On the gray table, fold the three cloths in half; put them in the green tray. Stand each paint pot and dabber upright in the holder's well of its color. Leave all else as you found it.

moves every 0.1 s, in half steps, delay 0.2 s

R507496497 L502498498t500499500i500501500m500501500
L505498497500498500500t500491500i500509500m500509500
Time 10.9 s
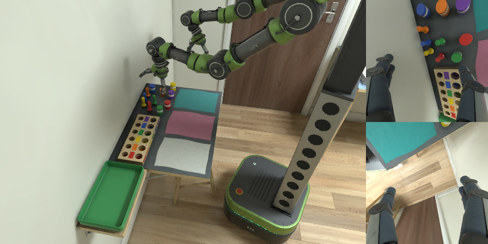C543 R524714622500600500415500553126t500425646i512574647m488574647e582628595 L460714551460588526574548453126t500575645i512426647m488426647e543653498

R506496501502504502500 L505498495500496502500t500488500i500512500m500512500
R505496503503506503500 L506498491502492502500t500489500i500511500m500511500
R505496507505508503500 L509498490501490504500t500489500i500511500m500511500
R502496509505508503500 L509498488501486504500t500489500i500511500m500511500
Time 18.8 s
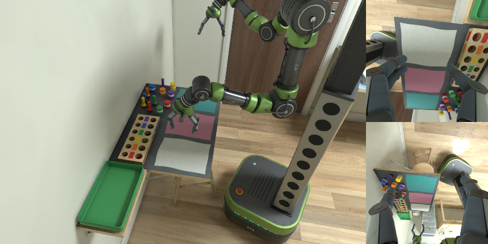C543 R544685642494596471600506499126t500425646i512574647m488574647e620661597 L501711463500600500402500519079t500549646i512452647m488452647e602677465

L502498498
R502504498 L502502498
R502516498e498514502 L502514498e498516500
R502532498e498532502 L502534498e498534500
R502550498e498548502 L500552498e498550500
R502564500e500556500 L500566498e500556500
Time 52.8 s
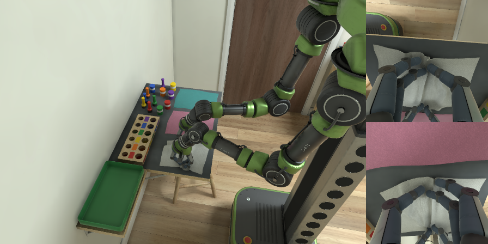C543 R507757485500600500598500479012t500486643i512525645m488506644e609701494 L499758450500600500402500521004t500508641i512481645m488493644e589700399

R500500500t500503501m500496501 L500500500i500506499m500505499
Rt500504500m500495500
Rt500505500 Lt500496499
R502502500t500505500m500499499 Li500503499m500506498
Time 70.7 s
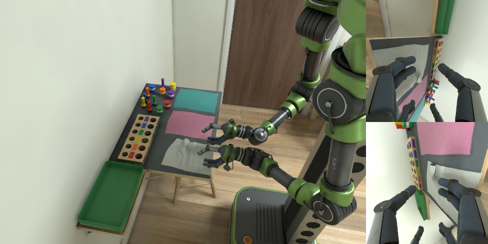C543 R531737477410540518539592492044t500469646i512530647m488530647e650698515 L524737442410540518461408507044t500531645i512469646m488470646e620698363

R502488500509498543500 L500488500509500543500
R500488500508498539500 L500488500508500539500
R502490500507500532500 L500490500507500532500
R500492500506500528500 L500492500504500528500
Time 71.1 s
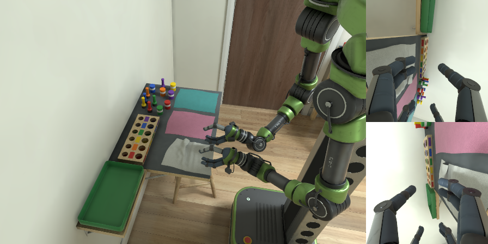C543 R530735477403516519516599497044t500469646i512530647m488530647e646699511 L524735442403516519484401503044t500531645i512469646m488470646e618699368

R500494500503500521500 L502494500503500521500
R500496498502500517500 L502496500502500517500
hold
R502498500
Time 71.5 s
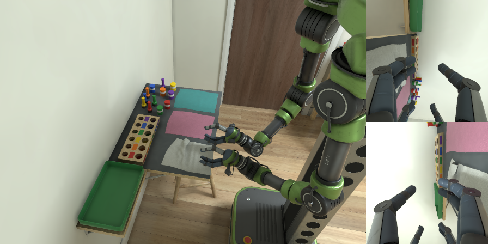C543 R530733477402503519503600499044t500469646i512530647m488530647e643700509 L524733443402503519497400501044t500531645i512469646m488470646e616700371

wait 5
R500500500
hold
hold
hold
B499500500
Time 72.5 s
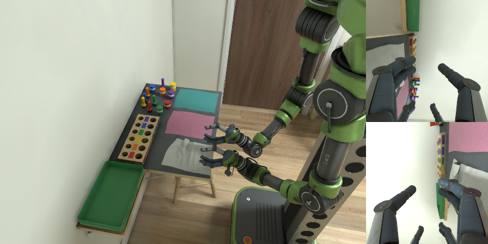C543 R530733477402500519500600500044t500469646i512530647m488530647e642700507 L524733443402500519500400500044t500531645i512469646m488470646e616700373

B490500500
B476500499
R506496499 B462500499
B458500499
B463500499
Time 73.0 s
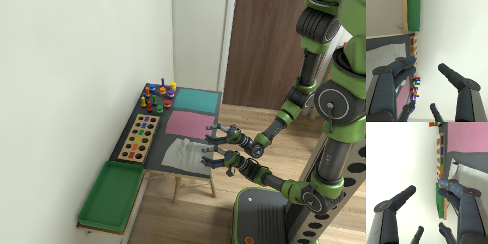C543 R533734477402501520501600500044t500469646i512530647m488530647e646700507 L527734442402501519499400500044t500531645i512469646m488470646e620700372

B477500500
hold
hold
hold
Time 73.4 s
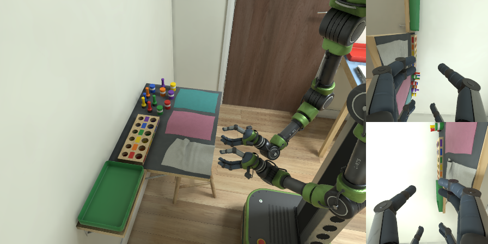C543 R552732473402499520499600500044t500469646i512530647m488530647e661700504 L545732439402499519501400500044t500531645i512469646m488470646e635700369

hold
hold
L509494498
hold
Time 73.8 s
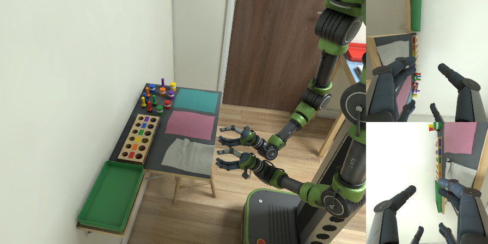C543 R548734474402501520501600500044t500469646i512530647m488530647e660701504 L541734439402501519499400500044t500531645i512469646m488470646e634700369

hold
hold
hold
hold
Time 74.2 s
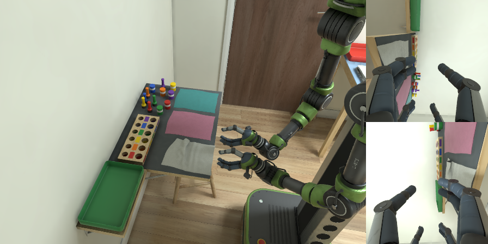C543 R549733474402500520500600500044t500469646i512530647m488530647e661700504 L543733439402500519500400500044t500531645i512469646m488470646e635700369

hold
R502502500 L502502500
R502512500e500514500 L502512500e500514500
R500528500e500530500 L500528500e500530500
